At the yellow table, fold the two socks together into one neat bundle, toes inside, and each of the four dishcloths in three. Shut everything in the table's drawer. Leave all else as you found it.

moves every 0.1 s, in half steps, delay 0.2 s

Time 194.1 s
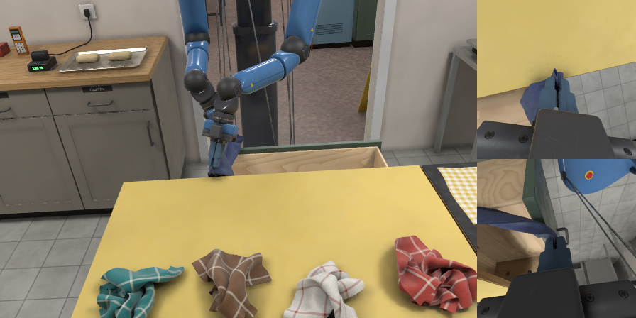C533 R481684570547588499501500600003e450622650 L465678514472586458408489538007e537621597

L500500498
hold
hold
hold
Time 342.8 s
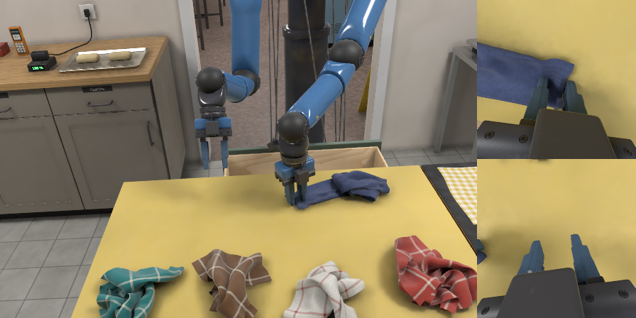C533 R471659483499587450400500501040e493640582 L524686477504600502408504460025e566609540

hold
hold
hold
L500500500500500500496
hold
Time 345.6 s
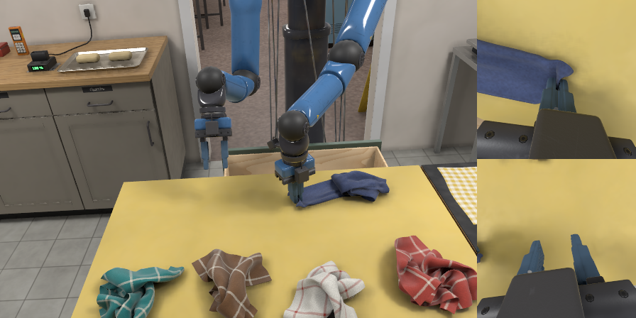C533 R471659483499587450400500501040e493640582 L524685477503600502408504460004e566609540

L508482504
L504486502
hold
hold
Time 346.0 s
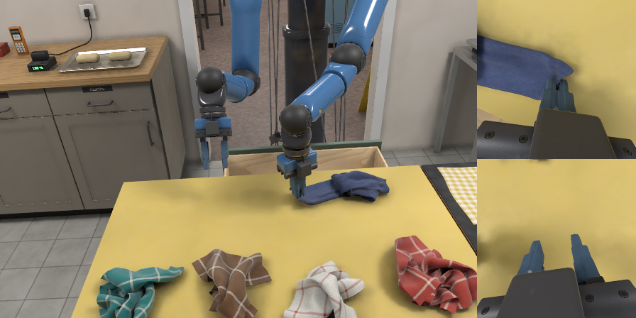C533 R471659483499587450400500501040e493640582 L525680477503600502408504460004e568612542

hold
hold
L504488502498502500500
L508476506496502504500
L516464508494504506500
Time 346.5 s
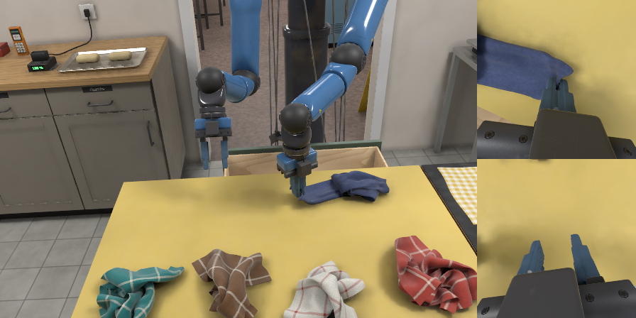C533 R471659483499587450400500501040e493640582 L525679477503600501408504461004e568613542

L522458510492506508500
L526460512492506510500
L530464512494506512500
L532468514494510514500
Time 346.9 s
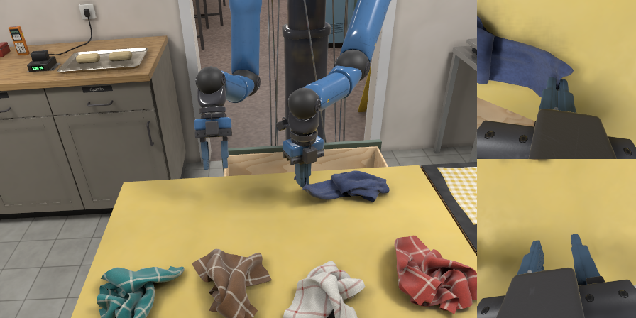C533 R471659483499587450400500501040e493640582 L529672479498600496407497464004e573619547

L534472516494512516500
L538476518492512518500
L542478518492514520500
L544480518492514522500
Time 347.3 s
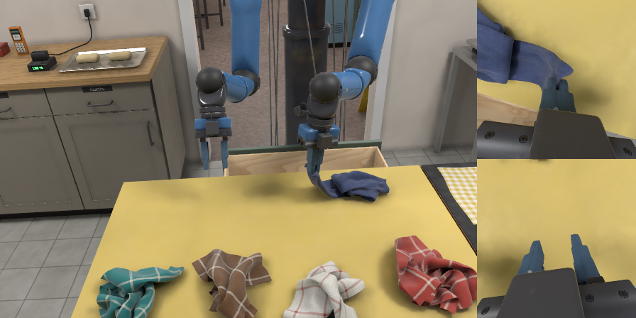C533 R471659483499587450400500501040e493640582 L536665482486599491406484471004e581627554

L546484516492516522500
L546492512492516524500
L544500508494516524500
L544506504496516526500
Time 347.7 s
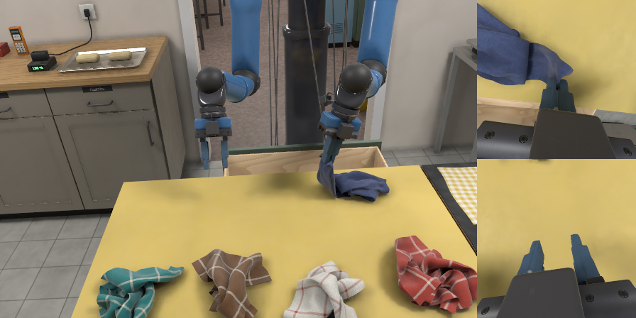C533 R471659483499587450400500501040e493640582 L547661486466593487408464485004e594634564

L546510502496516528500
L546512500498516528500
L544516500500516528500
L542520502502516528500
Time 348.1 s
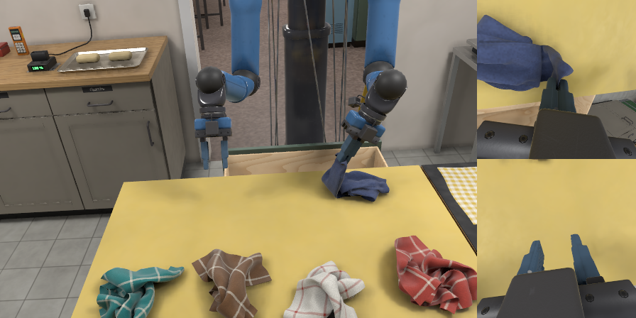C533 R471659483499587450400500501040e493640582 L558663487446584491416446497004e601637568

L538524500502516528500
L536528498504514528500
L532532498508514526500
L524530496508512520500
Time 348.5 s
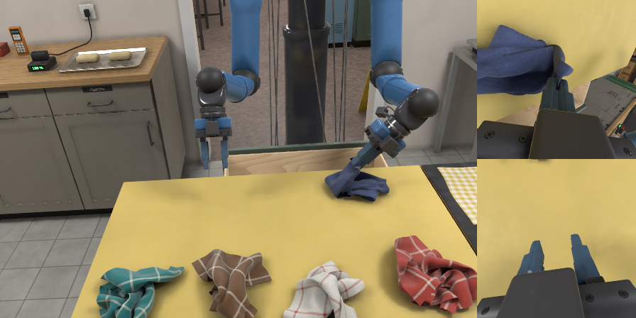C533 R471659483499587450400500501040e493640582 L565667487430572499428431505003e606637567

L516522496506508512500
L508510500502502506500
L502502502500500502500
L500500502
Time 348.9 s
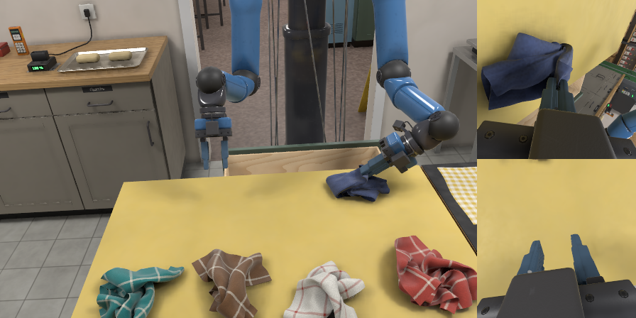C533 R471659483499587450400500501040e493640582 L570673486421561508439421506003e609634561

hold
hold
L504500500500498504500
L510502502500496506500
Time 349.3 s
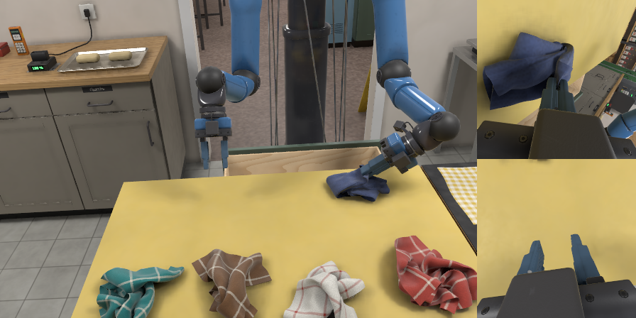C533 R471659483499587450400500501040e493640582 L570673486421561508439421506003e609634561

L514506504500496508500
L516508502500496510500
L516510502502496510500
L514514502502496508500
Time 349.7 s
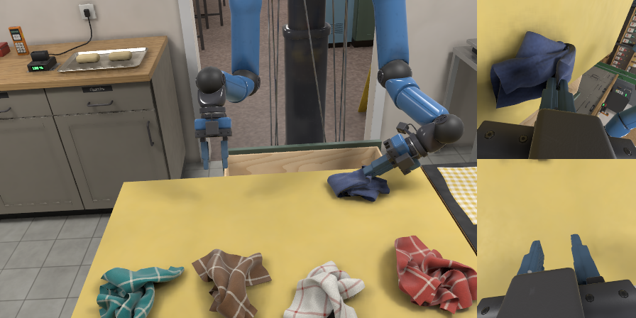C533 R471659483499587450400500501040e493640582 L573674486418556505444417504003e611635562

L510512502
L506508502500498502500
hold
hold
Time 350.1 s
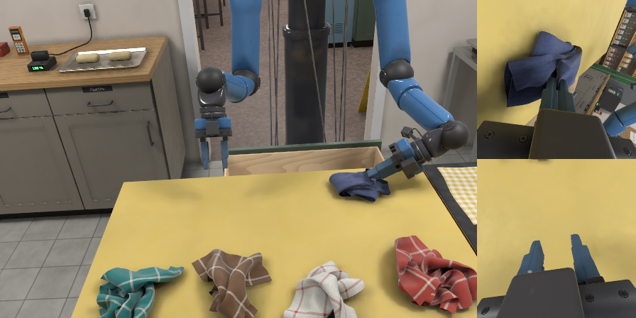C533 R471659483499587450400500501040e493640582 L575677487415553504447415502003e612635562

L500500500
hold
L500500500500500500510
L500500500500500500504
L500498500500500500508
hold
L502496500500500500510
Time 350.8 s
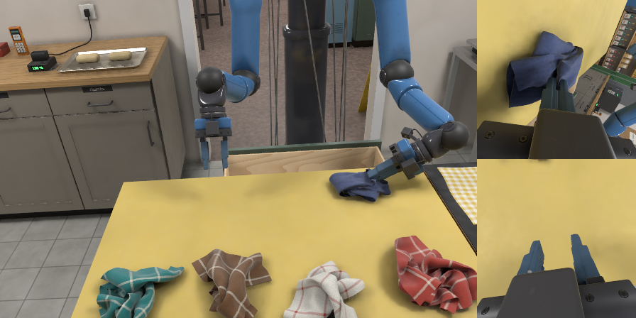C533 R471659483499587450400500501040e493640582 L575677487415553504447415502003e612635562

L504496500
L508496500
L516494502
L520494502500500500503
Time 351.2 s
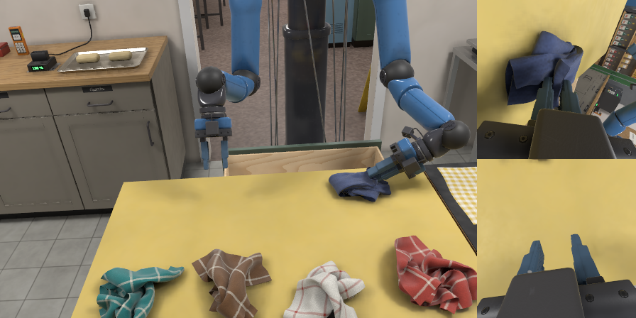C533 R471659483499587450400500501040e493640582 L576676487415553504447415502013e612635562

L518494500
L516492500500500500507
L514486500498502492500
L510482500496502484506
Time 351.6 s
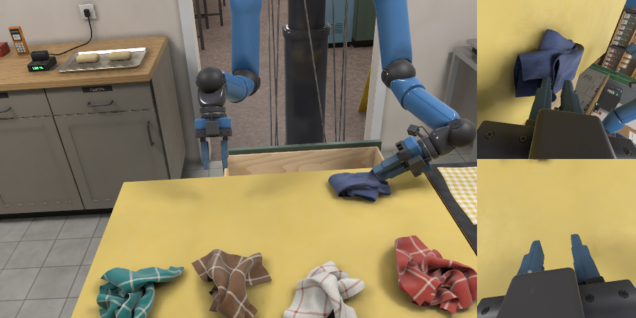C533 R471659483499587450400500501040e493640582 L580675487415553504447415502023e613634562

L506478500496500476500
L506476500496500470507
L504476500496502468500
L504480502496502466506
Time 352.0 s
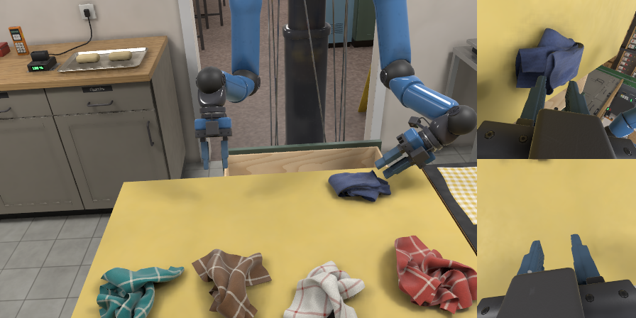C533 R471659483499587450400500501040e493640582 L582670486426567502433426505036e612635564

L502486500496502468500
L500490500496500470505
L500494500496500472500
L498496500496502474505
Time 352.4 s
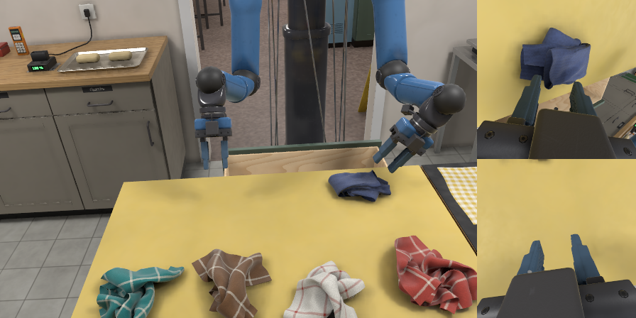C533 R471659483499587450400500501040e493640582 L583667487442582501419442508047e610635564

L496496498496500474500
L496496498494500472505
L494498500494500472500
L492498500496500474505
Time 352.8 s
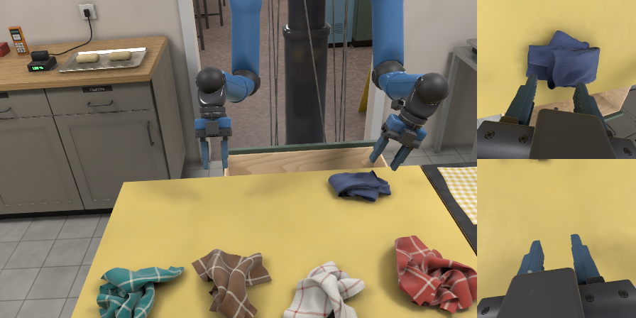C533 R471659483499587450400500501040e493640582 L582666486463593497407464510057e606636564

L492498498496500474500
L492498496496498472505
L490498498494498472500
L488498498494500474500
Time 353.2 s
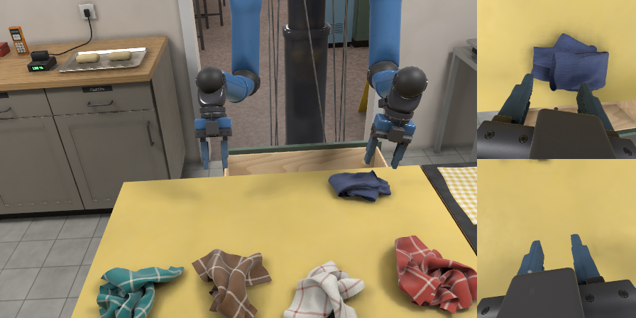C533 R471659483499587450400500501040e493640582 L581666486483598493402484510067e601635564

L490500498496500480500
L492498498498500488500
L496500500498500494500
L500500500500500498503
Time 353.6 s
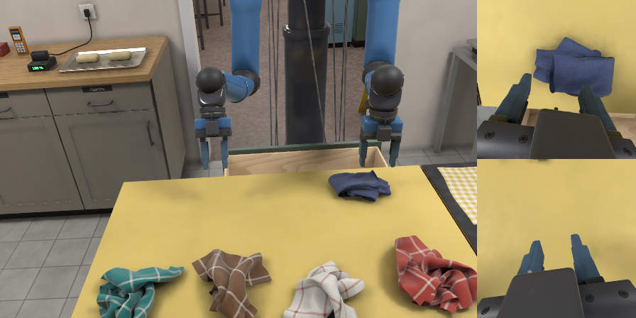C533 R471659483499587450400500501040e493640582 L579666485498599490401499510067e598635564

hold
L500500500500500500500
hold
hold
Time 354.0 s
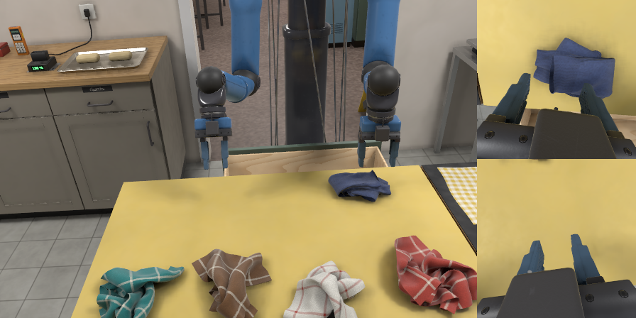C533 R471659483499587450400500501040e493640582 L578666485500599490401501510070e598635564

hold
L488508502504500500496
L476516504508500500488
L468522504512498500500
L464526504512498500484
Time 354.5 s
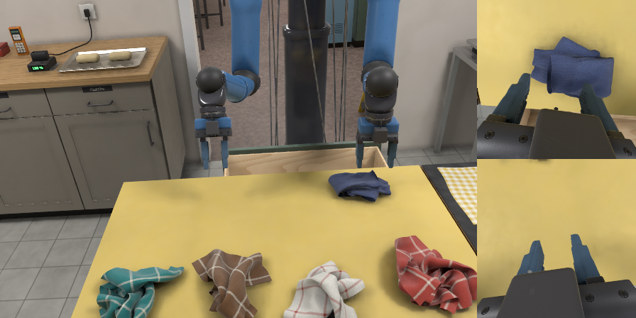C533 R471659483499587450400500501040e493640582 L576667486500600492401500510070e597635564

L470526502510500500500
L480526500
L486522500
L490520502
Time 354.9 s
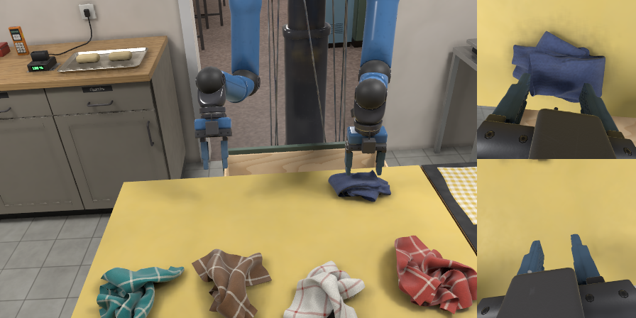C533 R471659483499587450400500501040e493640582 L570673486500600500400500509064e594633560

L494520502
L494520500
L496518500
L496516500
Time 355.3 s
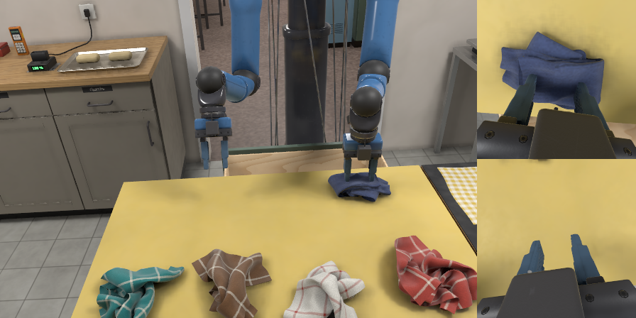C533 R471659483499587450400500501040e493640582 L568678486500600500400500510054e594633561

L498510500
L500506500
hold
hold
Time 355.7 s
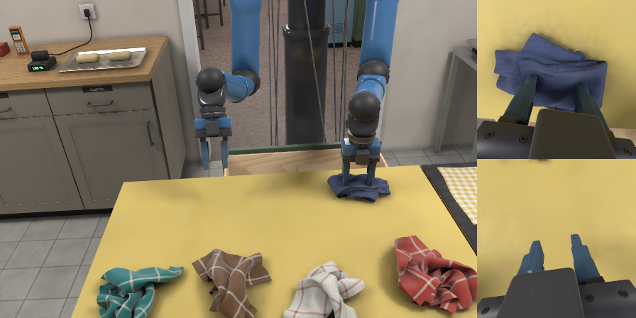C533 R471659483499587450400500501040e493640582 L567681486500600500400500510054e593633561

hold
L500504500
hold
L500504500
hold
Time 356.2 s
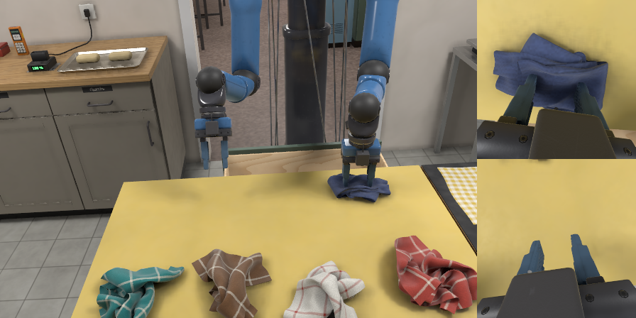C533 R471659483499587450400500501040e493640582 L567682486500600500400500509054e593633561

L500500502500498500500
L500500502500494500500
L500502502500492500500
L500502502500492500500
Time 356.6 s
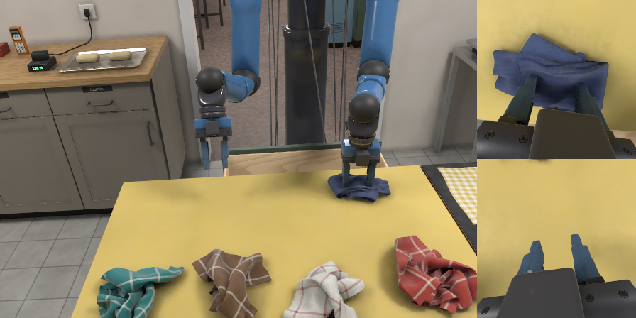C533 R471659483499587450400500501040e493640582 L567682486500600500400500507054e594633561

L500500502500490500500
L502500502500488500500
L502500502500488500500
L502500504502486500500
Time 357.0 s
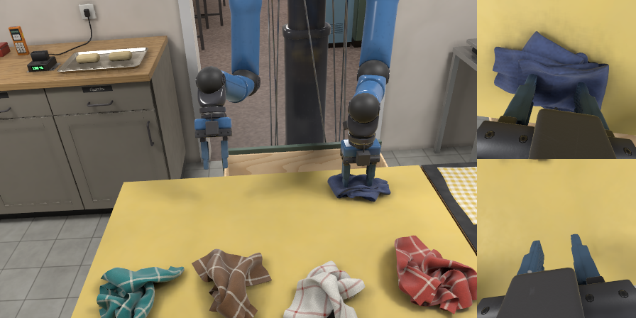C533 R471659483499587450400500501040e493640582 L567682487500600499400500501054e594633562

L500502504502482500500
L500502502500480500500
L502500504500480500500
L502500506500478500500
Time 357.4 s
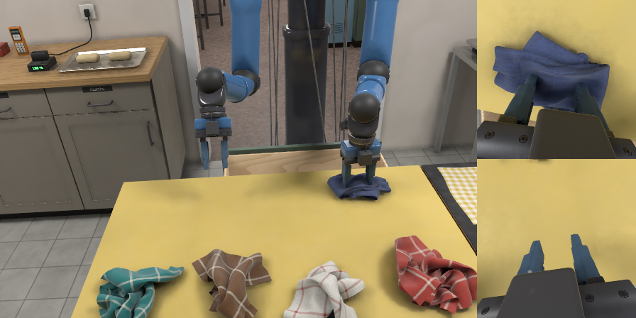C533 R471659483499587450400500501040e493640582 L567682487500600500401500489054e594634562

L502500504500476500500
L500500504500474500500
L502500504500472500500
L502500506500472500500
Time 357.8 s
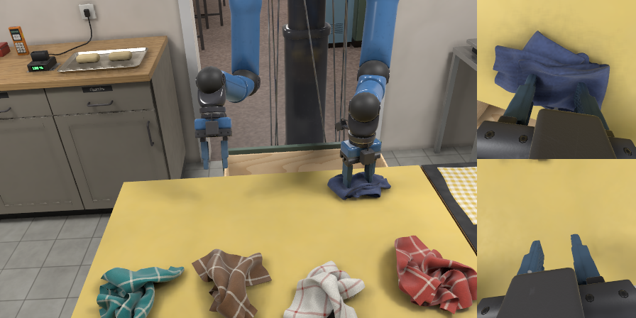C533 R471659483499587450400500501040e493640582 L568682488500600500404500471054e594634563

L502500506500470500500
L502500506500468500500
L502500506500466500500
L502502506500466500500
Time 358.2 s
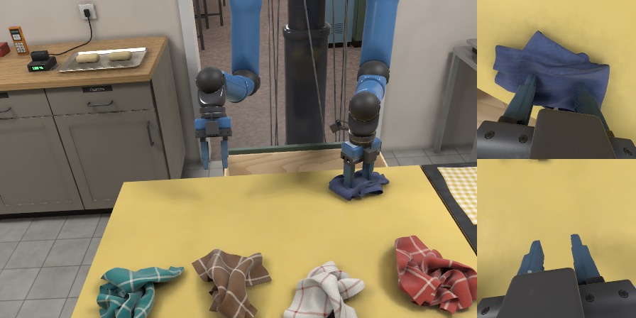C533 R471659483499587450400500501040e493640582 L568682489500600500415500448054e594635564

L500502506500472500500
L500500504500480500500
L500500502500490500500
hold
